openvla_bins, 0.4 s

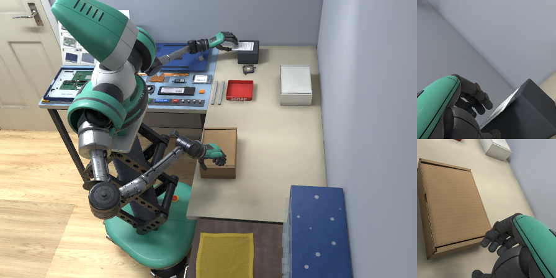R 6 98 1602, 6 69 72, 75 -50 42, 36, tips 15 22 124, 21 72 125, 4 73 125, -12 73 121, -27 75 109. L 135 -505 2233, 85 19 49, -51 55 66, 31, tips 15 -24 124, 21 -70 125, 4 -70 125, -13 -70 122, -28 -73 110. Base. Camera 2170, -9 -68 -73

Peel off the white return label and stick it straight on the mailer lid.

128 128 128 128 128 128 95 128 128 128 128 128 128 128 128 128 128 128 128 128 128 128 128 128 128 128 128 128 51 128 122 128 128 134 128 128 133 128 128 134 128 128 134 128 128 128 128
